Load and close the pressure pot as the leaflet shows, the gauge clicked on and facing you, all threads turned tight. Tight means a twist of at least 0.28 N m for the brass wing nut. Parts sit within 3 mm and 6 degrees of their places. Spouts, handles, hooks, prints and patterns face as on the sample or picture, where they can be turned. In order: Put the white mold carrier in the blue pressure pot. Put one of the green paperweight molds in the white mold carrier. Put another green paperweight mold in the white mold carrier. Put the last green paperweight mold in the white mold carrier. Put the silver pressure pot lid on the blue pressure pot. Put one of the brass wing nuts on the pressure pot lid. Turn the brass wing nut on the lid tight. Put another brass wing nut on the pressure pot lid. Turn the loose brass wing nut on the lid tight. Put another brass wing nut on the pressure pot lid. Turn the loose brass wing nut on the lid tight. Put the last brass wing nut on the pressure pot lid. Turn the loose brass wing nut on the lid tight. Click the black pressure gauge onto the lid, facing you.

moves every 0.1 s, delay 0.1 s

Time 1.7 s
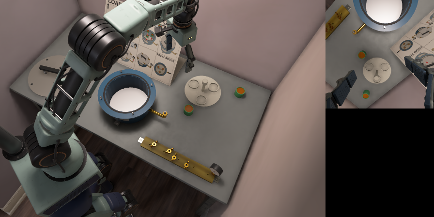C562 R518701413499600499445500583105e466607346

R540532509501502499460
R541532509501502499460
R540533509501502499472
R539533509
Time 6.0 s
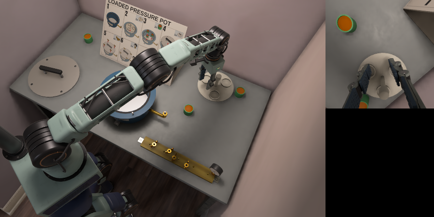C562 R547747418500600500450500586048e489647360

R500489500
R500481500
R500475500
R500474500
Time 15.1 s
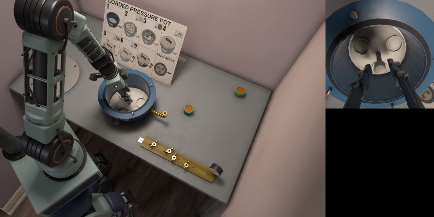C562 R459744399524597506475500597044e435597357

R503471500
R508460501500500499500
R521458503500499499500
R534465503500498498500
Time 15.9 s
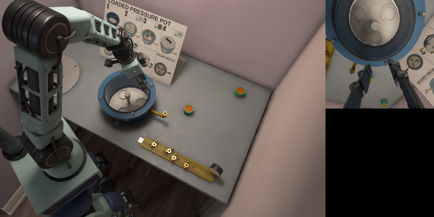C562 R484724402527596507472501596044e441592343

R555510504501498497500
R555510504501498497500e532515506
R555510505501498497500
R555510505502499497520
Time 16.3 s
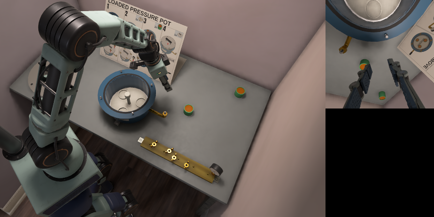C562 R508728404530595509470501595044e454599346

R554510505502498497500
R555510505501498497500
R555511505501498497500
R555511505501499497500
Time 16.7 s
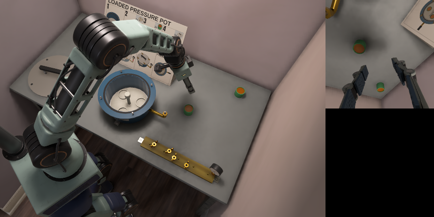C562 R531733406532594511467500594064e468608347

R555510505501499497500
R555510506502498497500
R555510506502498497500
R555510505501498497500
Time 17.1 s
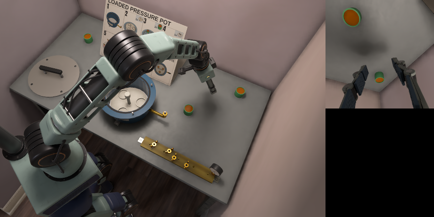C562 R555737408535593513465500594064e481621347

R554510506501498497500e527539498
R553511506502498497500e526542498
R549514505502499497500e522544502
R542517506502499497500e517544505
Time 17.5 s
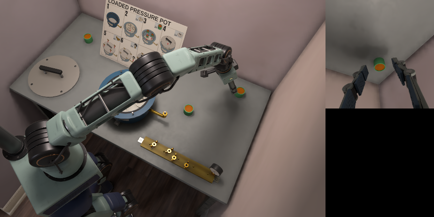C562 R578742410537592515463500593064e493640347

R527517506501499497500e511534506
R514514505
R504508504
hold
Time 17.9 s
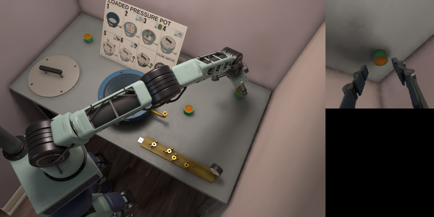C562 R586748412539591516462500592064e496651349

hold
hold
hold
R502507501
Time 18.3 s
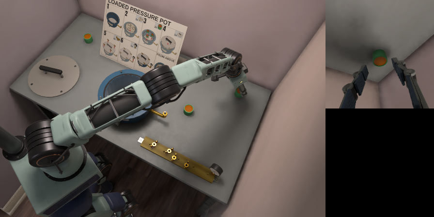C562 R586748412539591516462500592064e496651349

R504514502
R507521504
R508523504
R507519503
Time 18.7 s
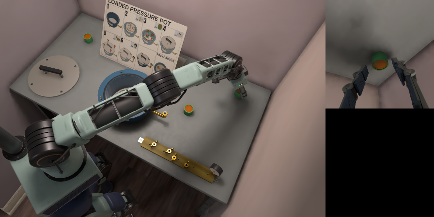C562 R588756413539591516462500592064e497660352

R505513503
hold
R501502500
hold
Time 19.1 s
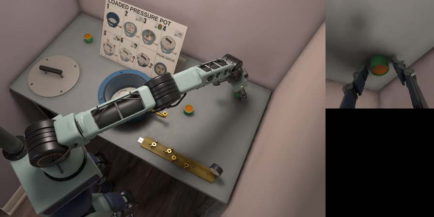C562 R590760414539591516462500592064e497665353

R500500499500500500477
hold
hold
hold
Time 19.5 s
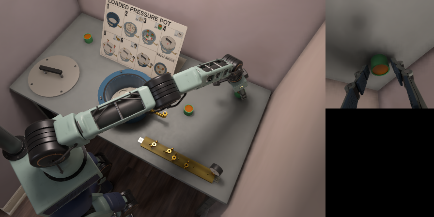C562 R590760414539591516462500592045e497664353

hold
hold
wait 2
R501493501
R499485501
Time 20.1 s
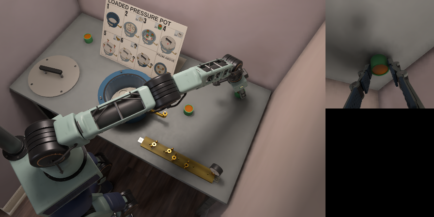C562 R590759414539591516462500592043e497664353

R490474500500501500500
R478469497500502500500
R464472496500503500500
R452480495500504500500
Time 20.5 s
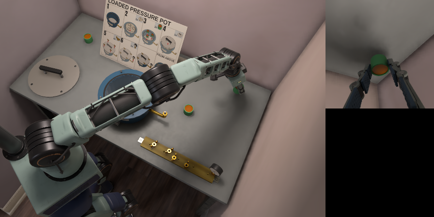C562 R581747413540590515464500593043e493645351

R447486495500505501500
R446487494499505501500
R446487494499504501500
R446486495499504501500e467462505
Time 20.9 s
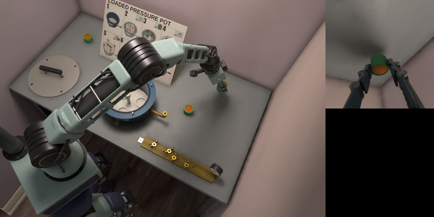C562 R558741410541590513471500596043e480623353

R447487494499504501500e467467504
R447487494499504501500
R447487495499505501500
R446486495499505501500
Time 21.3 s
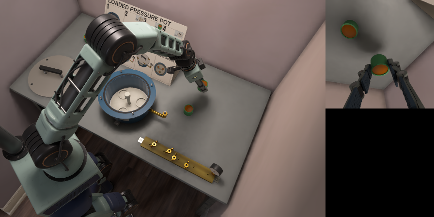C562 R536735407542590510477500597043e463609355

R446487496499504501500
R448487495499504501500
R447487495499504501500
R447486495499504500500
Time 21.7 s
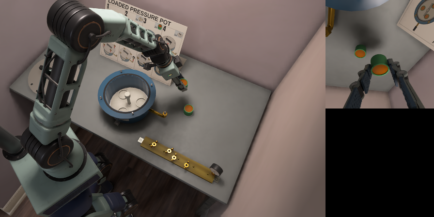C562 R513729405542590508483499599043e447599354

R447486495499505500500
R447487495499505501500
R447487495499504501500
R448489495499504500500
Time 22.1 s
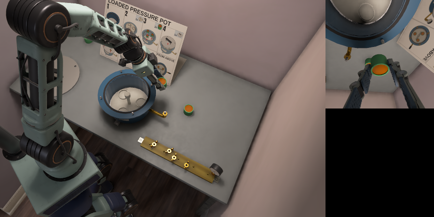C562 R490722402542590505490500600043e432592349

R451500496499504500500e484494493
R457514496499504501500
R473533498500503501500
R488548500500502501500
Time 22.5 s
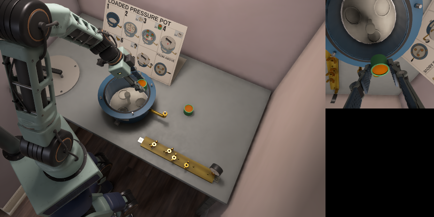C562 R472728400543590502496500600043e427592351

R497552501
R500546500
R499533499
R500521500
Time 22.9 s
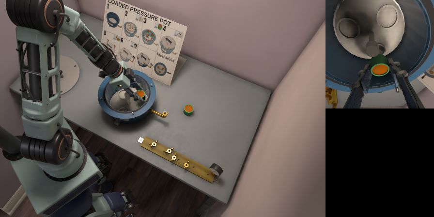C562 R471747400542591501497500600043e426603369

R500509500
hold
R500499500
hold
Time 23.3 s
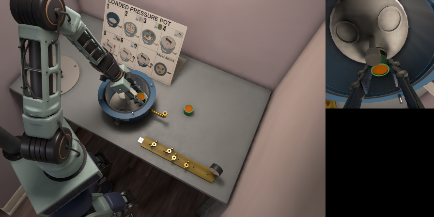C562 R471750400542591502497500600043e425604371

R500500500
R500504500
R500508500
R500511500
R500511500
